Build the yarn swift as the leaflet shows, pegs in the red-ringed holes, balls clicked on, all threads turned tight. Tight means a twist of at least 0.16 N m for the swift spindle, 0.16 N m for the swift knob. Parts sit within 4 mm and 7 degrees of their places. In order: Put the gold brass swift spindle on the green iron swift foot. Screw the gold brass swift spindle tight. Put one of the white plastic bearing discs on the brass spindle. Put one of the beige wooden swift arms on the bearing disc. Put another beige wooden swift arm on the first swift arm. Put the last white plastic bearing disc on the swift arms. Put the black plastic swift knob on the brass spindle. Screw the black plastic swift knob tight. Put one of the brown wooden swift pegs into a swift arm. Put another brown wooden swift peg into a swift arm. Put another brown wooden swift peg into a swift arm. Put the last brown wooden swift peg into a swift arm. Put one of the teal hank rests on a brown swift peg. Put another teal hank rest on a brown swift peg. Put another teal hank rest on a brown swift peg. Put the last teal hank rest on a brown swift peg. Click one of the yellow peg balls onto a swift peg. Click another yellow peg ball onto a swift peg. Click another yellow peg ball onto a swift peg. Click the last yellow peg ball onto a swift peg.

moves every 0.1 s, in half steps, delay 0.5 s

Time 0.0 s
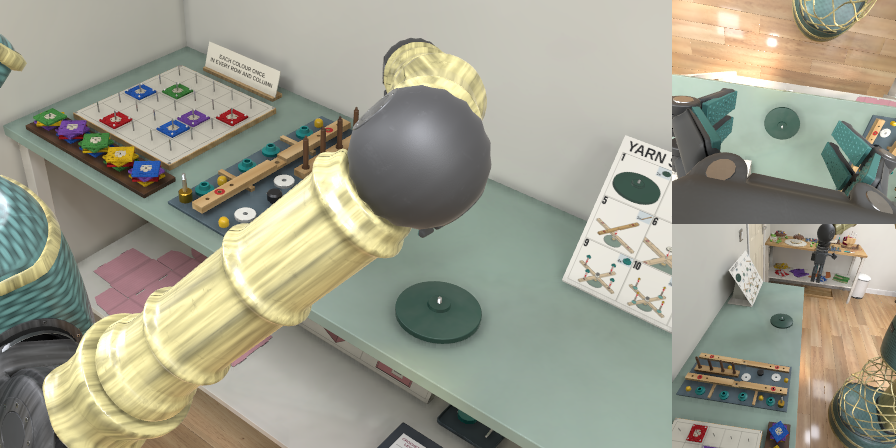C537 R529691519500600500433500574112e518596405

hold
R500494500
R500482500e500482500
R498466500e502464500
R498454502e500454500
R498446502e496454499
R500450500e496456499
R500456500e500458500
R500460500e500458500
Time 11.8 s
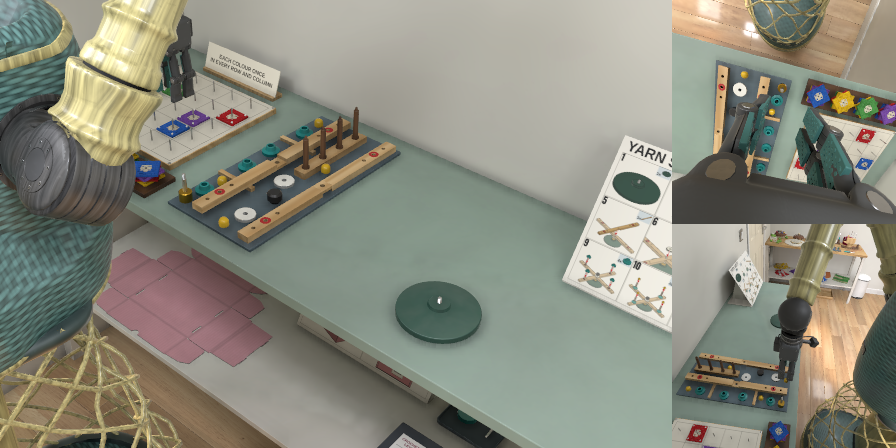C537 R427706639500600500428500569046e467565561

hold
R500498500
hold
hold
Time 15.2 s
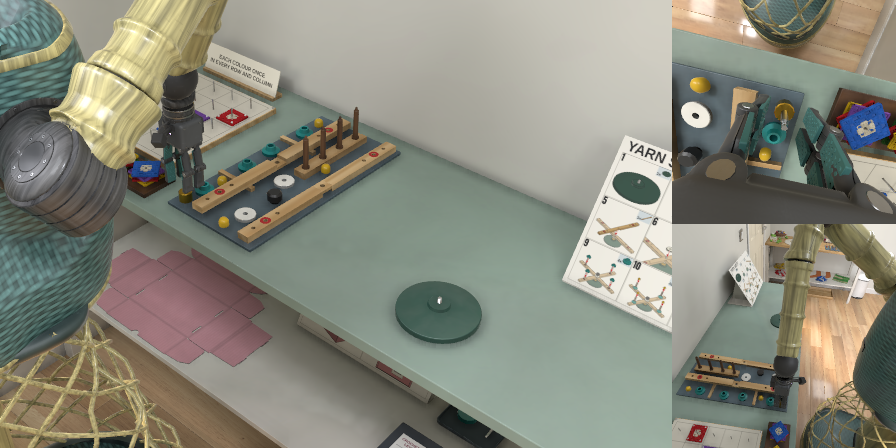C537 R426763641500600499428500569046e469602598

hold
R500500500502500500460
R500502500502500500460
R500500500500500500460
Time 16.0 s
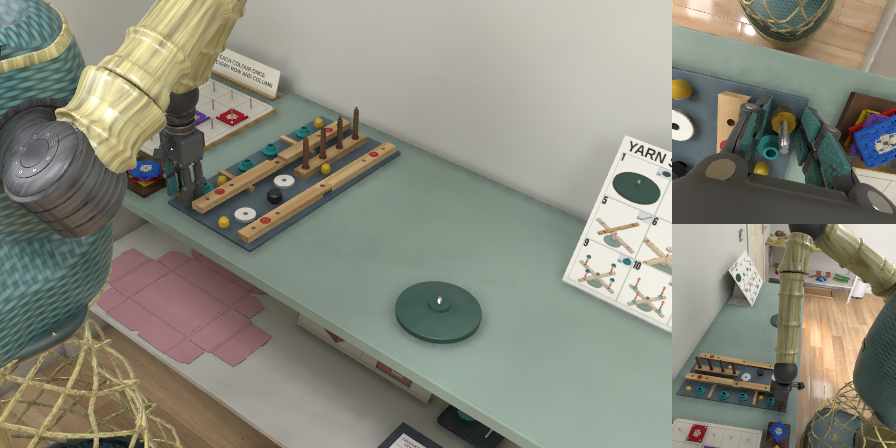C537 R426768641500600500428500569032e473608599

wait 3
R502480498500494500500e535504481
R508456499500486500500e562504460
R527434496500474500500e573488440
R546422488500462500500e565470427
R569428484500454500500e565464416
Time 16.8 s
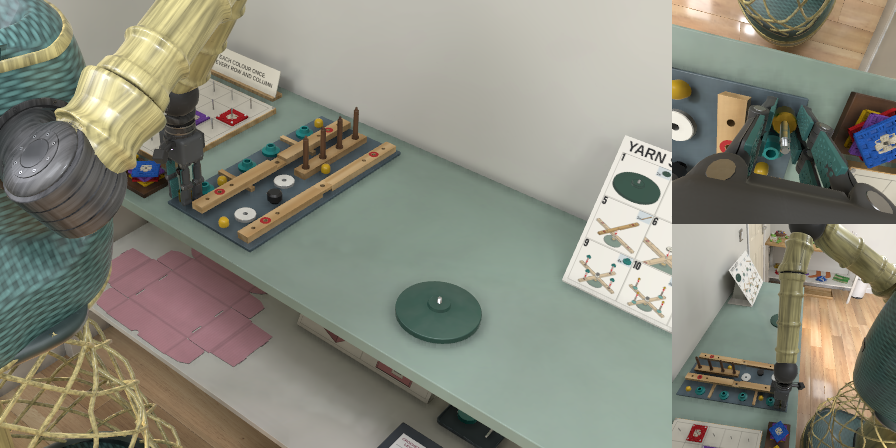C537 R426768641500600500428500569028e473608599

R590444481500448500500
R608464477500444500500
R619482475500444500500e590520406
R619496471500444500500e586530407
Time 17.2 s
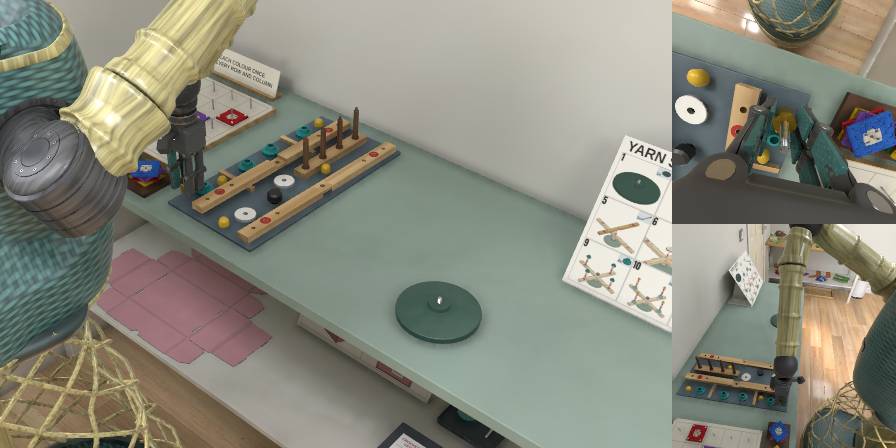C537 R430758640500600501418500558028e487605587

R616502468498444500500e576530410
R616502466500444498500e566528408
R613502460500444498500e560528406
R610504451500444498500e552526404
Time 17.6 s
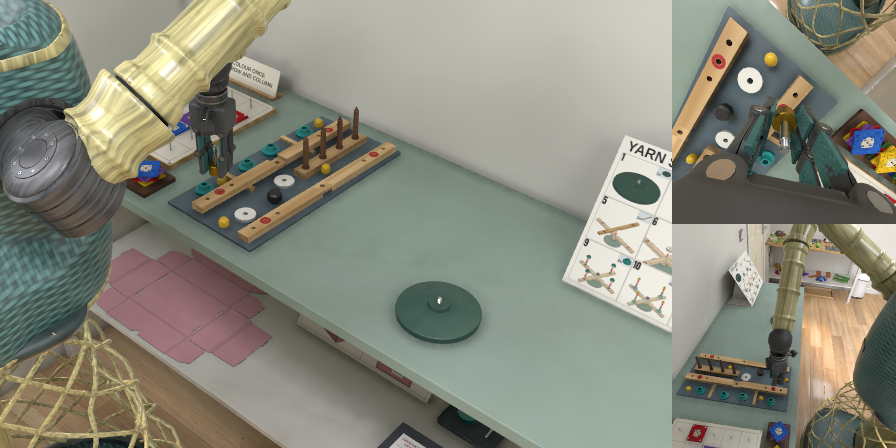C537 R451747635500600501402500522028e505604566

R607504443500444498500e547524398
R602502436500444500500e541522395
R597502431500444500500e535522394
R594502425500444498500e530522389
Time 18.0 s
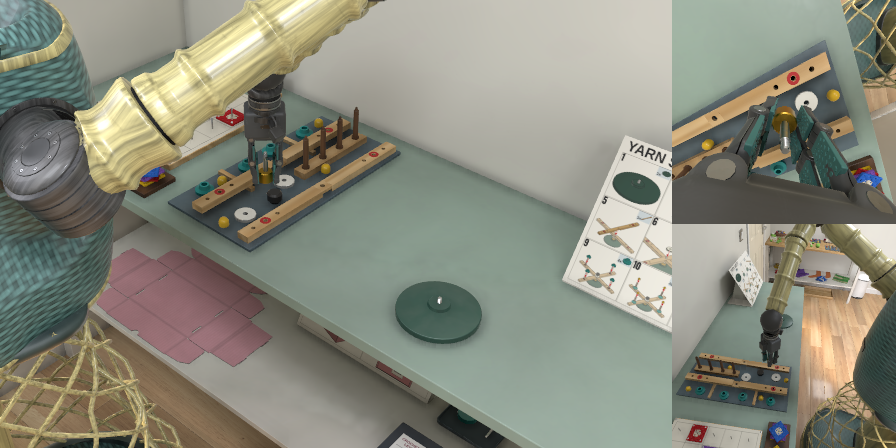C537 R476747627500600501402500480028e520611545

R591504418500444498500e522522388
R585502413500444498500e514520387
R582502411500444498500e508520386
R576502408498444500500e504522387
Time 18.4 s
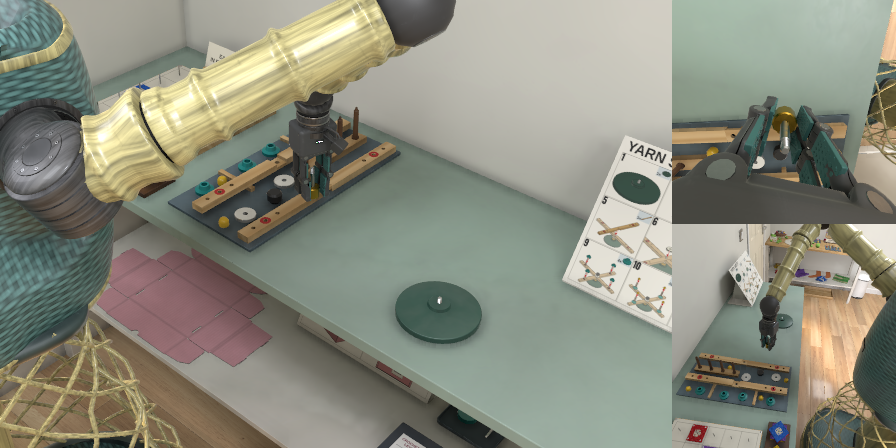C537 R499748614499600500419500442028e530616521

R574500408498446500500e498522389
R574502406500446498500e492524388
R572504405500444498500e487526391
R567506411498446498500e486528403
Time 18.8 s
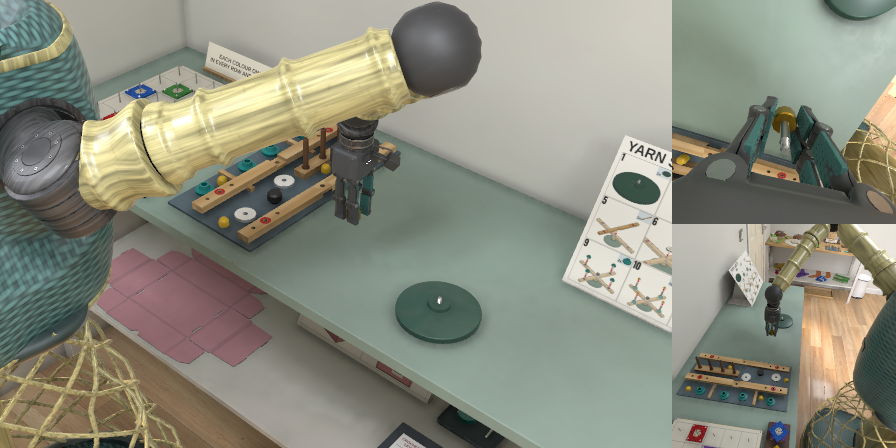C537 R519749595500600501450501413028e533621495

R562508420498452500500e485528419
R552514435498462500500e487524436
R539518451500470498500
R525518469500480498500
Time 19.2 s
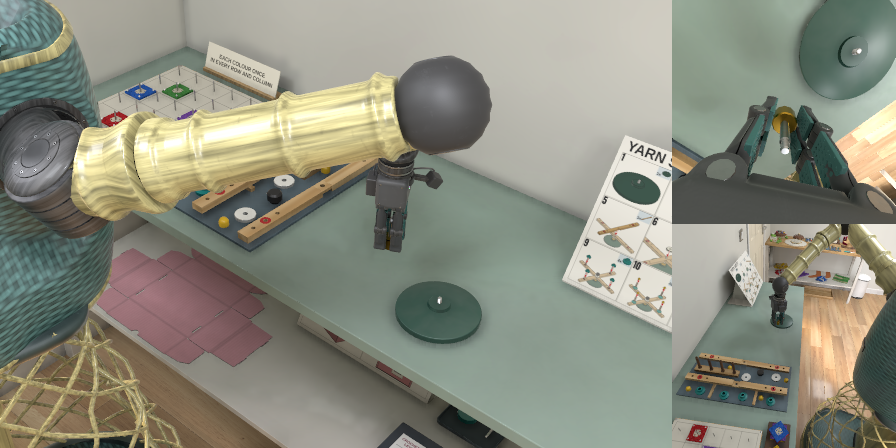C537 R535750574500600501490501401028e532627470

R512512484500490500500
R505506495
R500500500
hold
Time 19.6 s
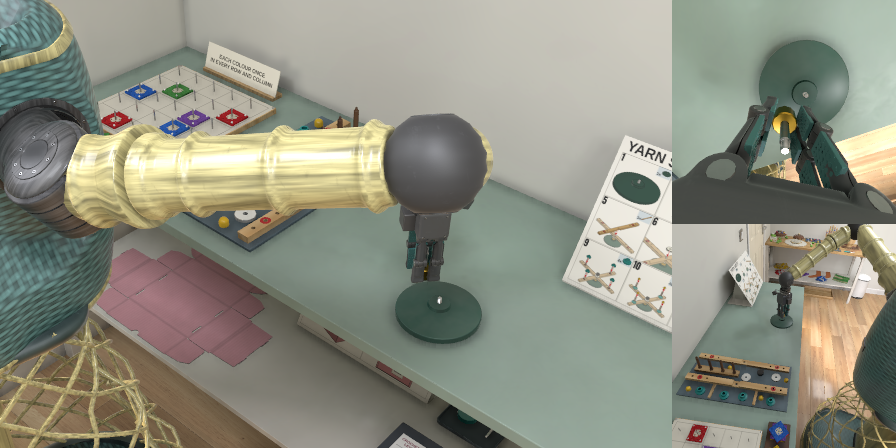C537 R548753557500600500522500403028e529633455

hold
hold
hold
hold
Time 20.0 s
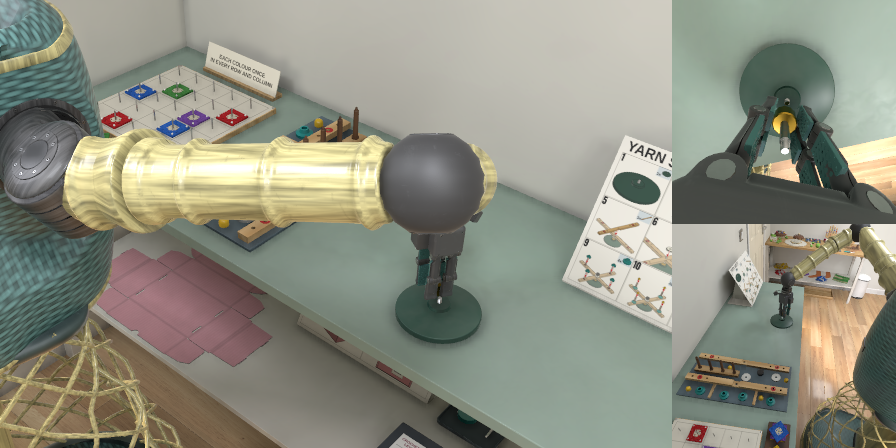C537 R550756553500600501529501404028e528635454

hold
hold
hold
R498496502
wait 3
R502500502
R506500503
R510500503
R510502503
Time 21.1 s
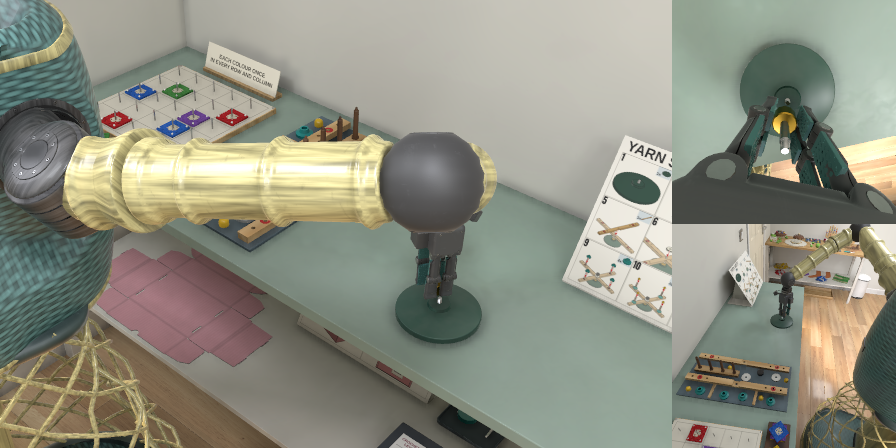C537 R550756553500600500529501404028e528634454

R508504503
R506506503
R504508503
R502508502
R502508500
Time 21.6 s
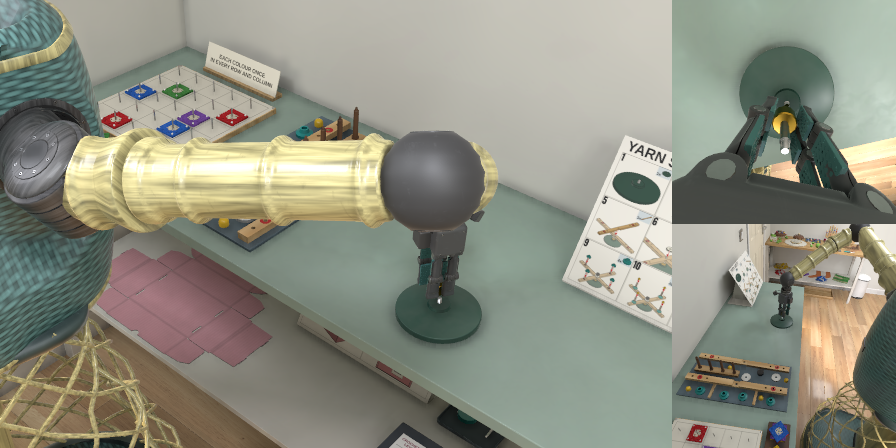C537 R552756554500600500529501404028e529634455

R500508500
R500510502
R500510502
R498510500e502508500
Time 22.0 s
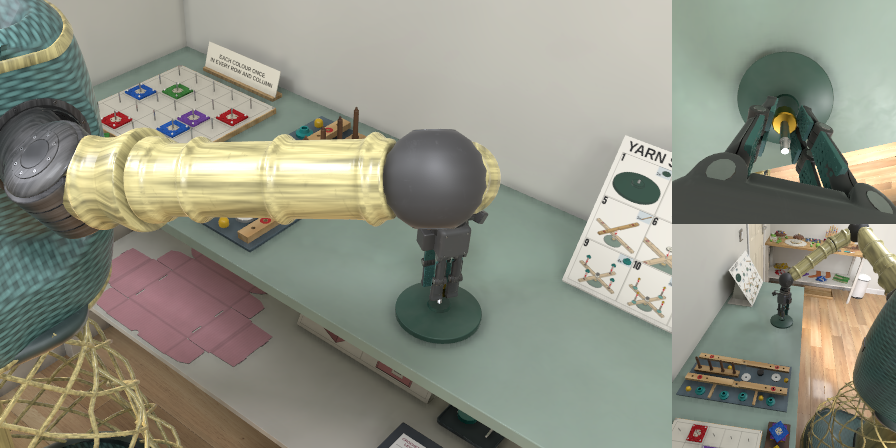C537 R553758554500600500529501404028e529635456

R498510500e502510498
R498510500
R498510502
R500498502
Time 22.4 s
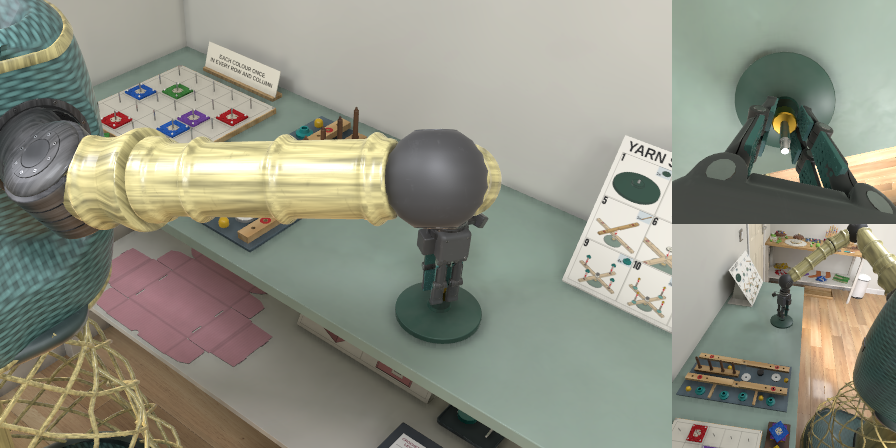C537 R554760554500600500529500404028e530636458

hold
hold
hold
hold
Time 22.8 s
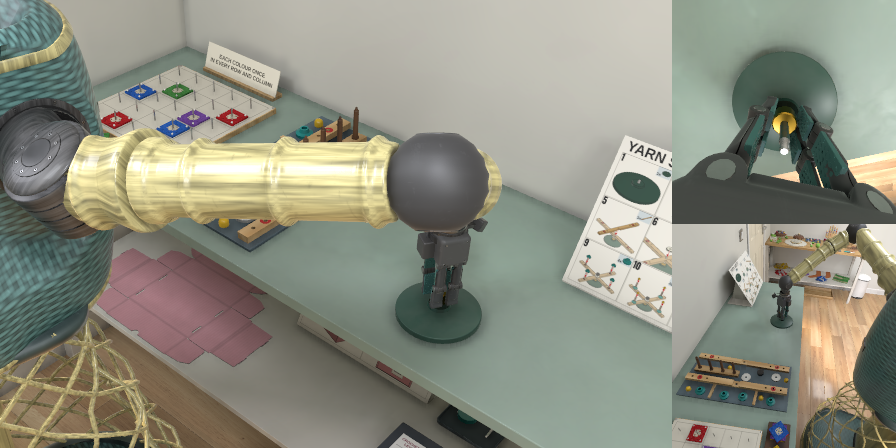C537 R553762554500600500529500404028e531637458

hold
R498498502500542498500
R498498502498586500500e501492508
R500498502498602500500
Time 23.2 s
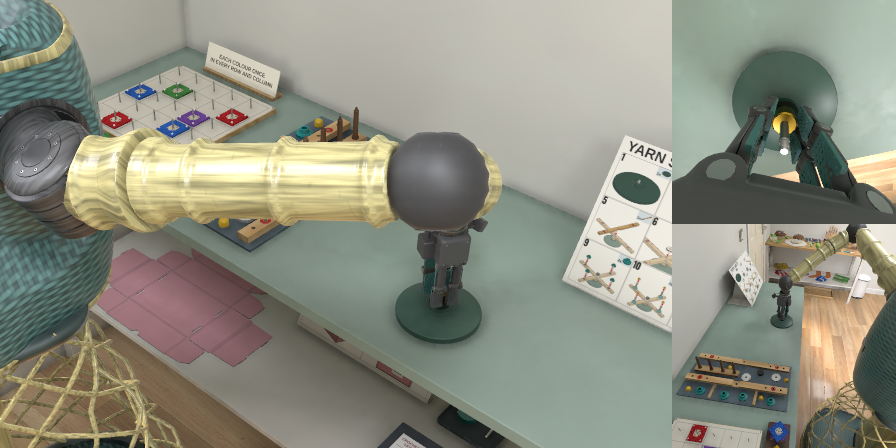C537 R553762554500600500529501404028e530637458

R500498502498604500500e501494508
R500498502498604500500
R500500500498604500500
R500500500498602502500e499458536
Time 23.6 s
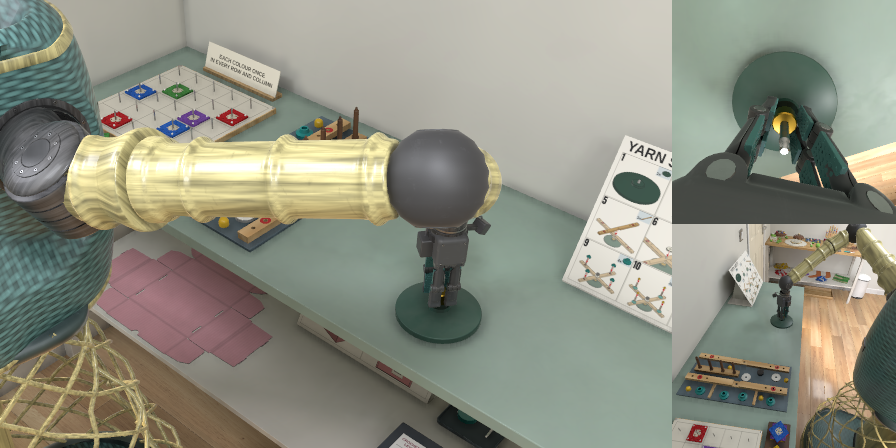C537 R553762554500600501508501400028e530636458

R500500500498604502500
R500500500498604502500e499474522
R500500498498602502500
R500500498498604502500e500484516
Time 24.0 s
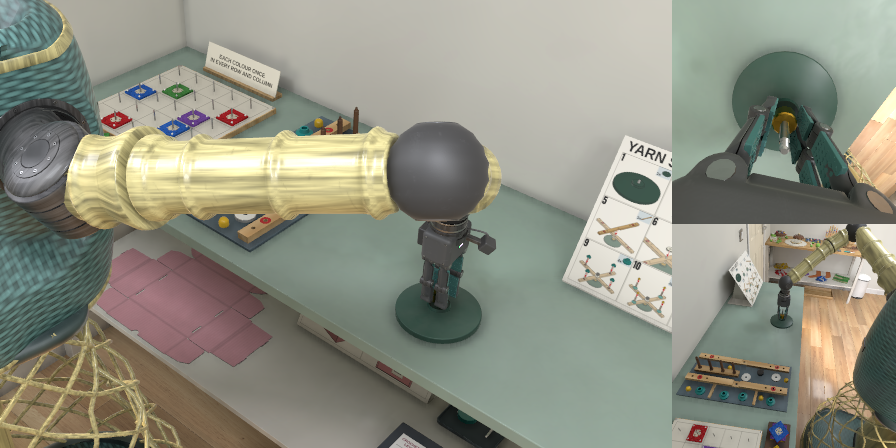C537 R554762555500600501435501424028e530635459

R500500498498602502500
R498500498498602502500e498482514
R498500498500604502500
R498500498500604502500e498482516
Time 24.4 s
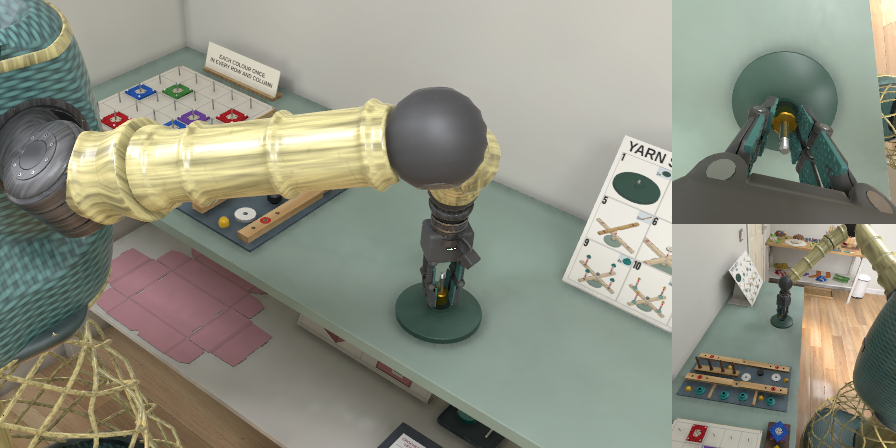C537 R554762555501600501400501501028e530626466

R498500498500604502500
R498500498500602502500e497482520
R498500498500604502500
R496500497500604500500e494476525
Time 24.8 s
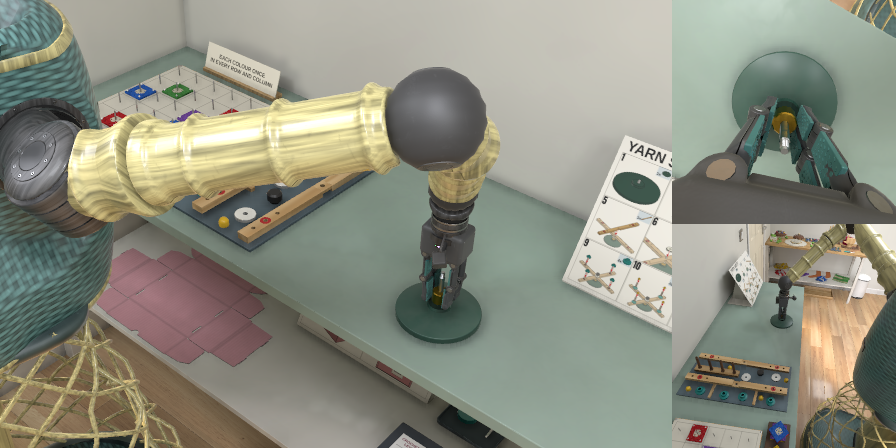C537 R554762555501600500423501564028e530624469

R496500497500606500500
R496500497500608500500e493470535
R496500497498610500500
R496500497498610500500e489466547
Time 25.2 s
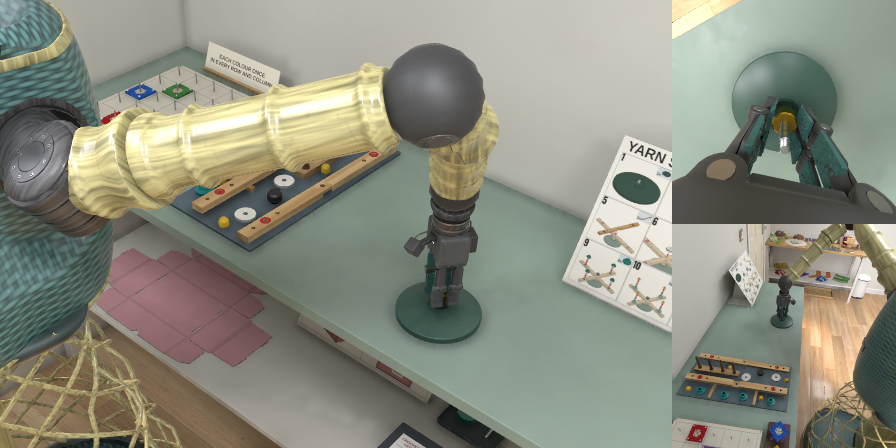C537 R554762554500600500490500599028e529619474

R496500499498610500500
R496500499498606500500e486464559
R498500500498584500500
R498500500498560500500
